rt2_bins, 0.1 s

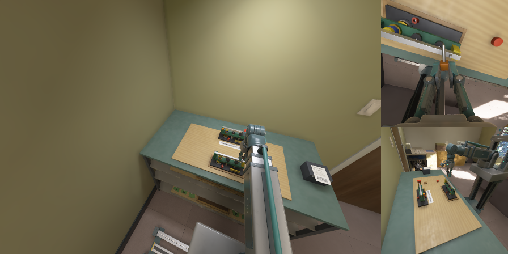R 554 67 173, 0 -1 -100, 37 -93 1, 14. Base. Camera 32 201 844, 68 27 -69, 37 -93 0

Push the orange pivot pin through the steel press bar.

0 123 145 127 128 128 118 255 128 128 128
